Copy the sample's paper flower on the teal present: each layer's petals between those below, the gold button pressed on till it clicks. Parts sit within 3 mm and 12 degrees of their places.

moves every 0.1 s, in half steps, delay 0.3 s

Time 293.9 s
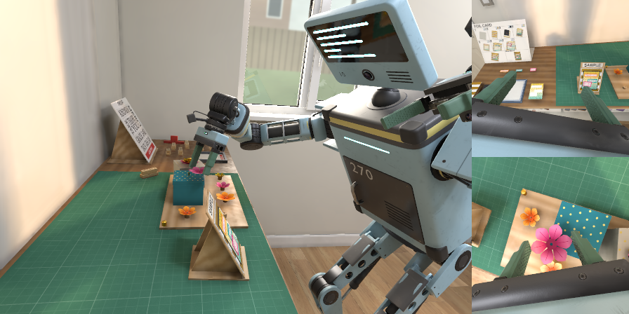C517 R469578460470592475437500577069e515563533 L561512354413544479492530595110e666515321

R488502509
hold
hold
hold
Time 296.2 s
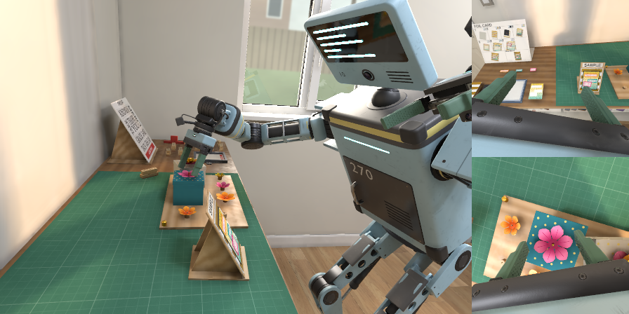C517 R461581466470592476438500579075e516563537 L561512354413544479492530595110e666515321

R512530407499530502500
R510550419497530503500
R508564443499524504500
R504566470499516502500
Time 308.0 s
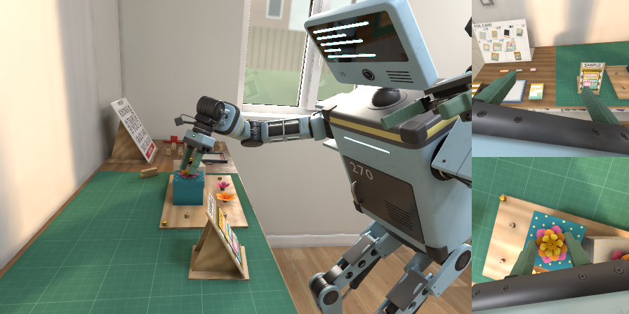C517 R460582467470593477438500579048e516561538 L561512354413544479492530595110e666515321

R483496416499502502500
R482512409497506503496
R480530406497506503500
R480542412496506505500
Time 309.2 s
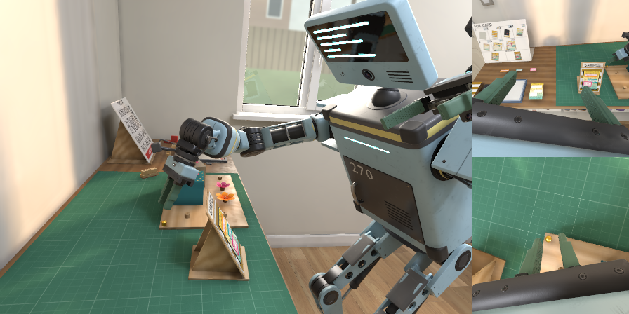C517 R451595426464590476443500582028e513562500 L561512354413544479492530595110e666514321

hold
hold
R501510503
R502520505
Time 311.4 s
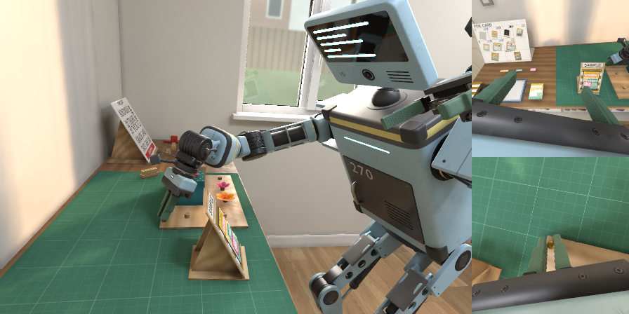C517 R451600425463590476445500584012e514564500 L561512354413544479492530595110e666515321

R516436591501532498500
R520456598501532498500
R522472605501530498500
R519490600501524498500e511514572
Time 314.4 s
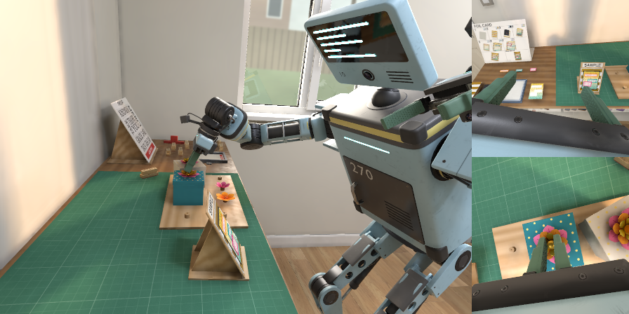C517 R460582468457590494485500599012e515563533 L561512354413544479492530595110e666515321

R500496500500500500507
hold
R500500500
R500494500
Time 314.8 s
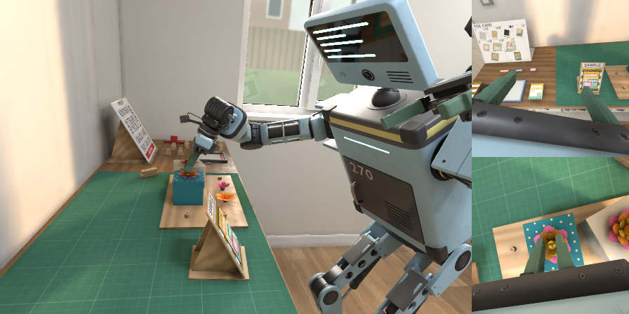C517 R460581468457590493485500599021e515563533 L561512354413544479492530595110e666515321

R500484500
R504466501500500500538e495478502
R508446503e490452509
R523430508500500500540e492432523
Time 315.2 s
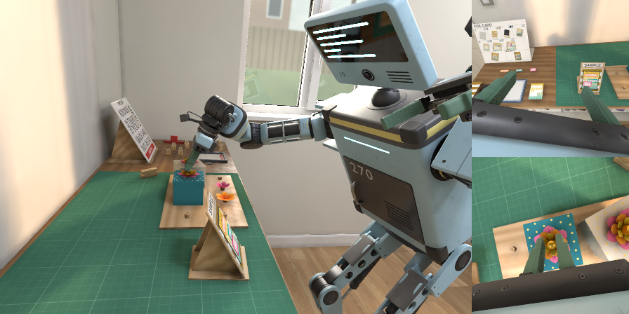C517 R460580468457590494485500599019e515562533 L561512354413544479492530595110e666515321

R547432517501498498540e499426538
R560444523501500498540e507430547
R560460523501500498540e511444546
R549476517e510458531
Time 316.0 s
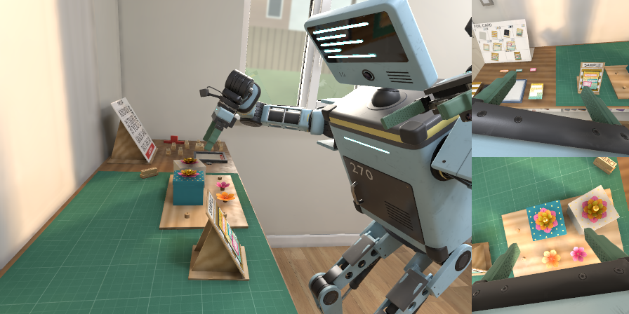C517 R475560473457590494485500599110e515541544 L561512354413544479492530595110e666515321

hold
hold
hold
hold
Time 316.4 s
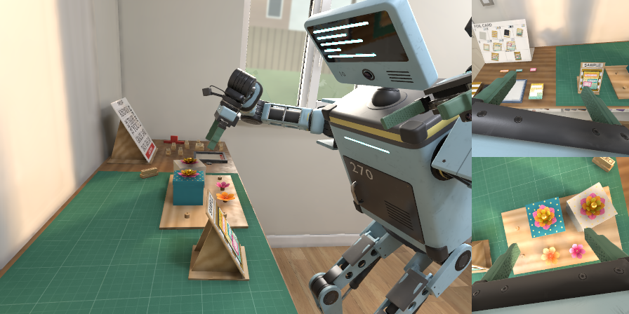C517 R477560474458591494485500599110e516539545 L561512354413544479492530595110e666514321

hold
hold
hold
hold
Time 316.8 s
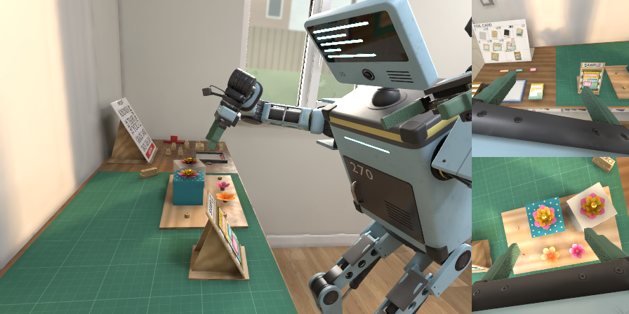C517 R477560474458591494485500599110e516539545 L561512354413544479492530595110e666514321

hold
hold
hold
hold
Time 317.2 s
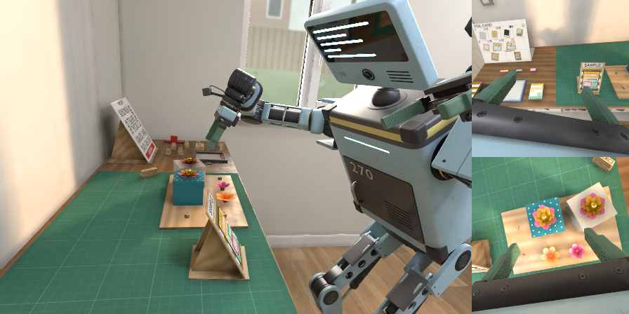C517 R477560474458591494485500599110e516539545 L561512354413544479492530595110e666514321

done
